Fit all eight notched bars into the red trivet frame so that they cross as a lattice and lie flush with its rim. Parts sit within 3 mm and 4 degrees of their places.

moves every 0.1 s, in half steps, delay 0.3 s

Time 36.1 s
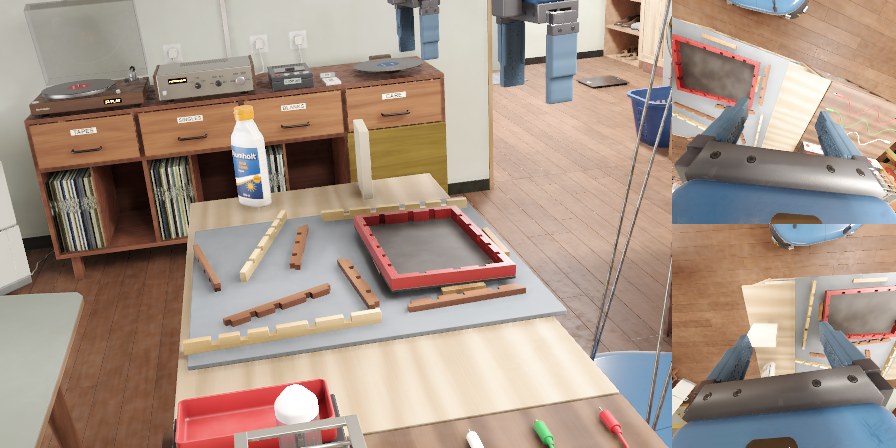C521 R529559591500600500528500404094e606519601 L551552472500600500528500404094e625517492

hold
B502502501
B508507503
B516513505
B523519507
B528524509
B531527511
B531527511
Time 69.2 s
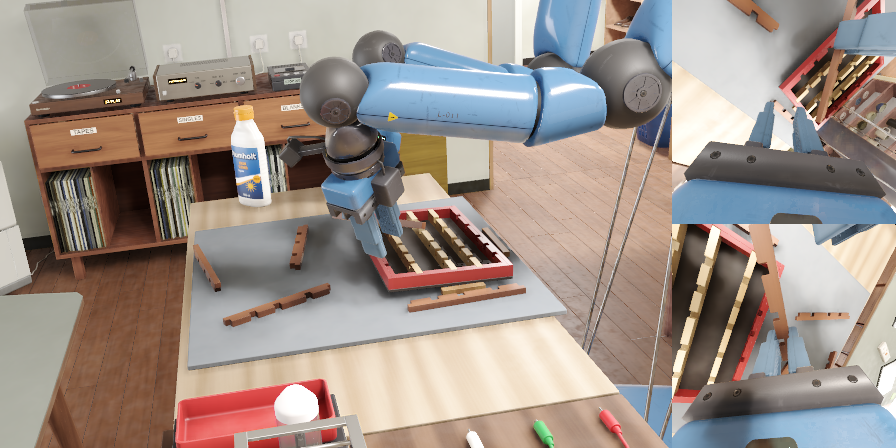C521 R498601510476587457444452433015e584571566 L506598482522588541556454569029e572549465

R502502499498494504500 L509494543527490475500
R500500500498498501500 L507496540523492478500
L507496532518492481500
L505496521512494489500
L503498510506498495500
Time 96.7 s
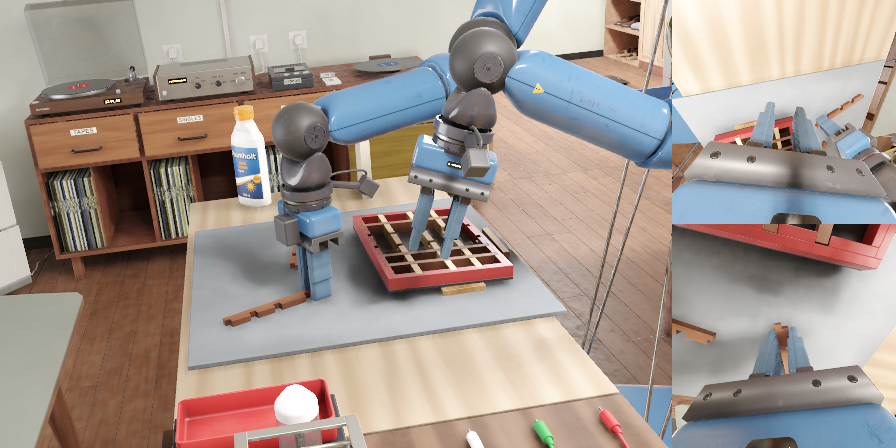C521 R482623495500600500552500414015e548551539 L519598470471596500405471514027e611569470

R511472514480446517500 L474486529528466491500
R516474518478434524500 L470480537535458484500
R516476518477428529500 L467478539537454480500
R516478518477426537500 L467478539537454473500
R515478521481426541500 L468478541535454467500
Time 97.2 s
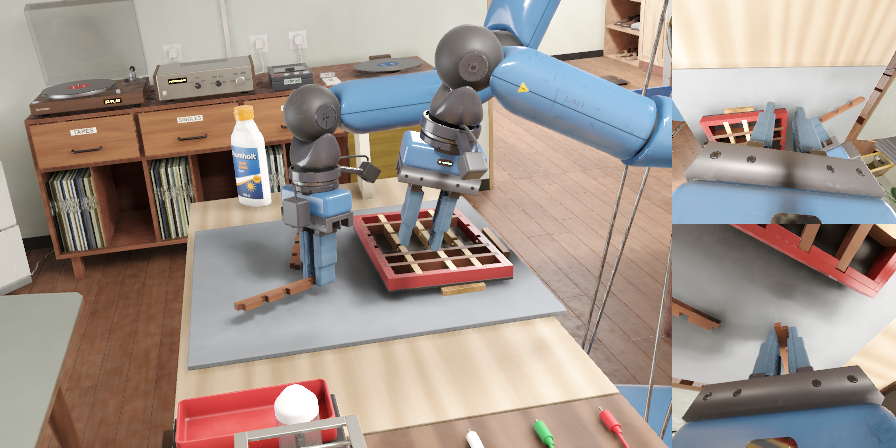C521 R484617498492599486577497436015e559561549 L514596475474596512404476489027e602567469

R517476520485428546500 L468476541533454461500
R517476520484430549500 L468476541529454456500
R515476521488434554500 L471478541525456449500
R515474521491438559500 L475484543522460446500
R517474520494440562500 L485498546517466445500
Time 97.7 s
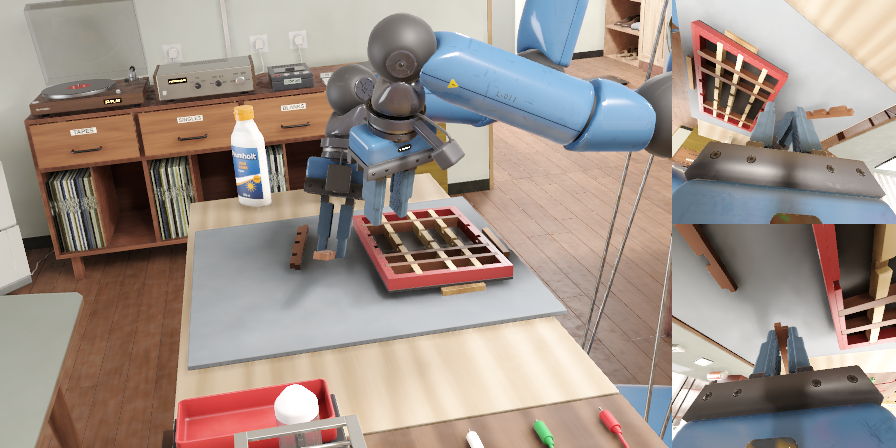C521 R488610503476587457597526499015e576569562 L505590486493593536418515446027e583557468

R518476521496444562500 L495516551509474448500
R518478521501452559500 L507532547504486462500
R514480519507460550500 L515538536502496476500
R510486513508472534500 L512530523
R506494505506484518500 L507516512500500497500
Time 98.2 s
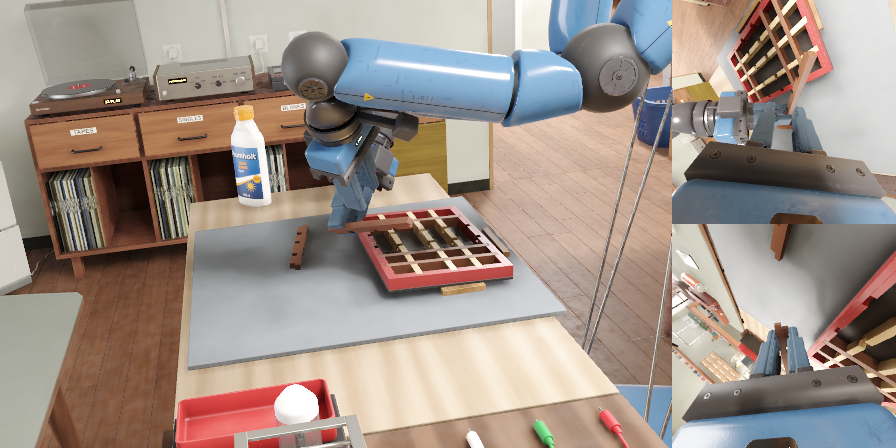C521 R492604509465568436561569539015e590572569 L500589498521583552454555430027e568544469

L504508505
R501500502
R501500502500500500500
hold
hold
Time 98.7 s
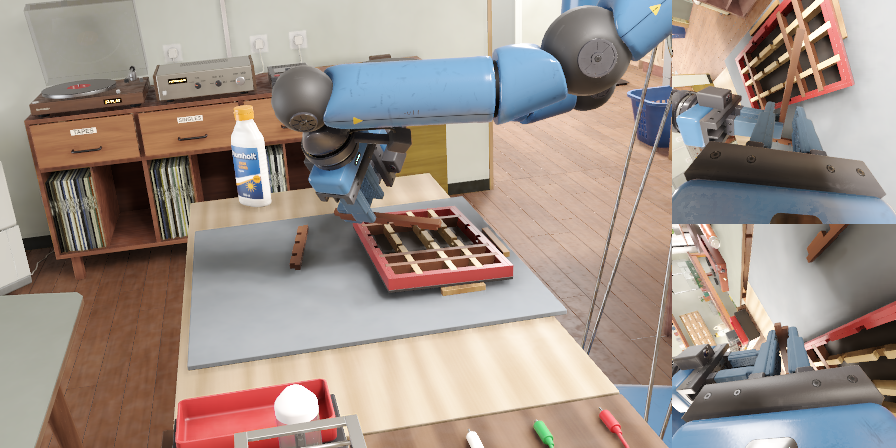C521 R495601512462561430529580553015e595572570 L503595504529579553462561430027e565541471

L501504502
L502512506
L507520512
L510526517
L509522516
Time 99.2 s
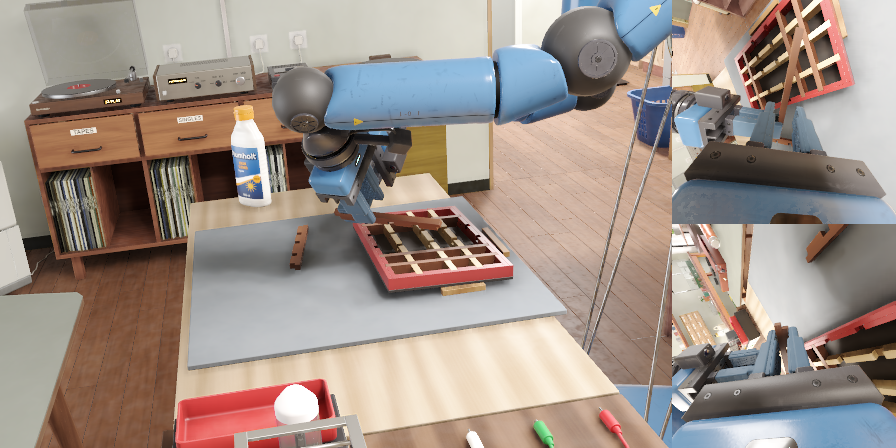C521 R495601512462561430529580553015e595572570 L503597505529579553462561430027e565541471

L507514510499500498473
L502506503
L500502500
L500500500
hold
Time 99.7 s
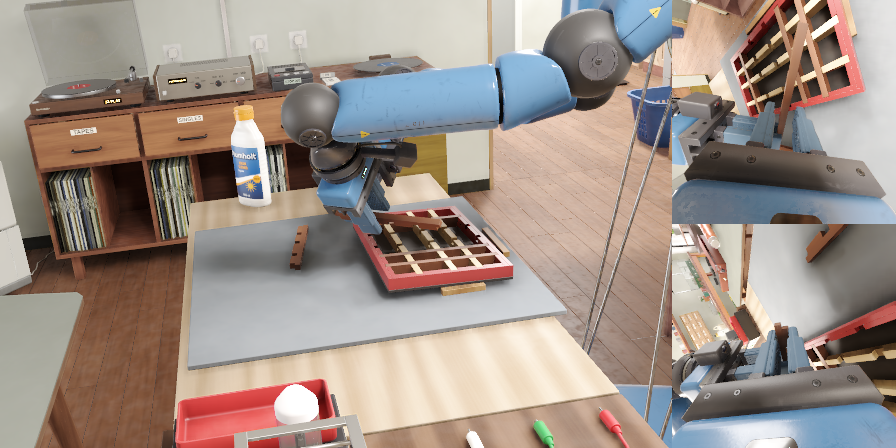C521 R495601512462561430529580553015e595572570 L505601508530579553462561430027e566542473

hold
R500498500500500500515
hold
hold
hold
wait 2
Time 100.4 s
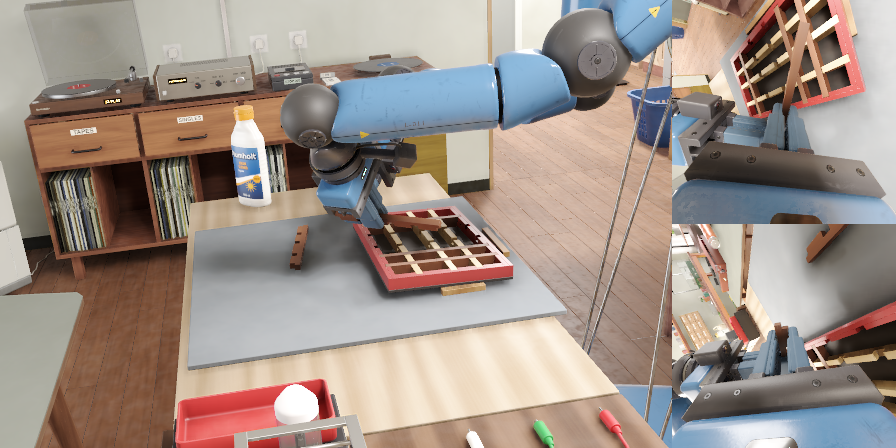C521 R495601512462561430529580553015e595572570 L504601508530579553462561430008e566542473

R502500503
R504496515502502496500
R504492529503508490500
R501496549507518480500
R497502567511528472500 L502500503498498501500
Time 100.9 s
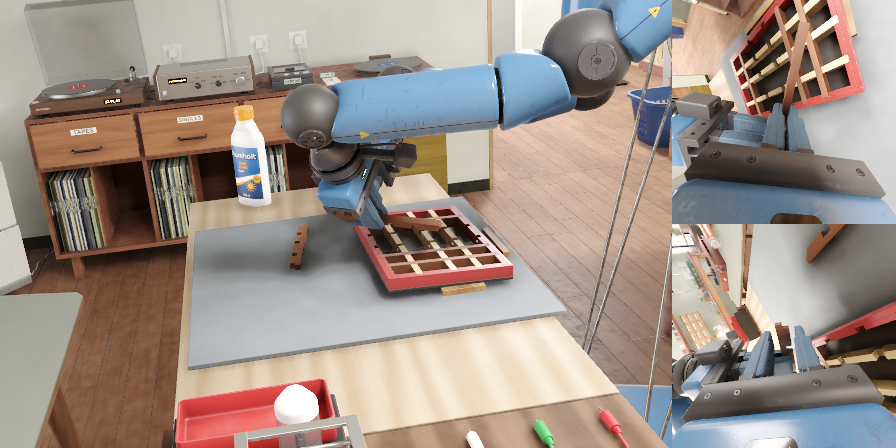C521 R495601512462561430529580553030e595572570 L504602508530579553462561430008e566542473

R489510573513536468500 L506504511490492500500
R485518574517542465500 L512510519481486502500
R482522573517546465500 L516514528472480503500
R483522575517548470503 L520520537465474503500
R482520576520550473500 L523520541462468506500
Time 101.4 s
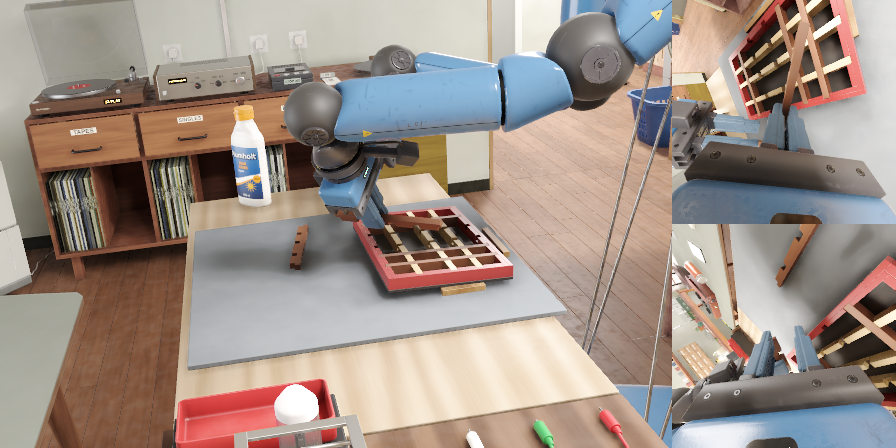C521 R494602529463576446559564549030e593572570 L505602509527582550465557425008e570546475

R483520575519552476500 L523520541463466507500
R482518573518552481500 L523520541464466509500
R484518569518550484500 L523518541464466512500
R486512558516542488500 L521520539465466513500
R492510543512530493500 L520522537471468514500
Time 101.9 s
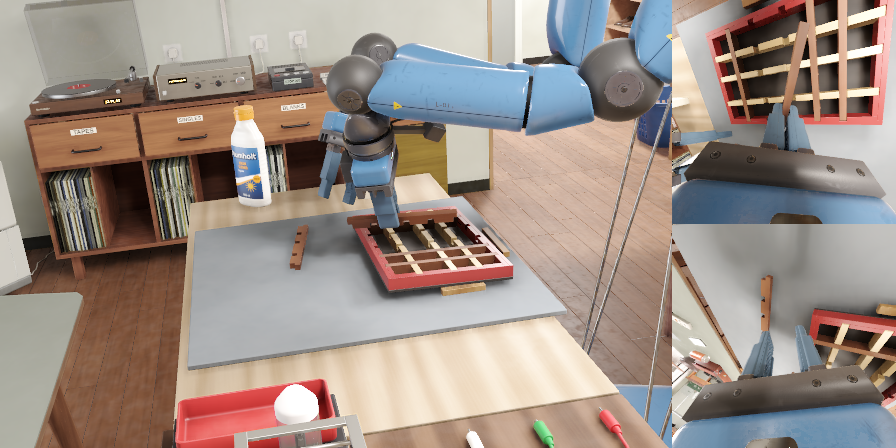C521 R489607547467591474589540524033e586571570 L510607519514595528485530406008e580553483

R495506524508518497500 L516518528478476511500
R499502508 L512512519484482509500
L506506511
R500498500500500500500 L502502503498498501500
L500500500
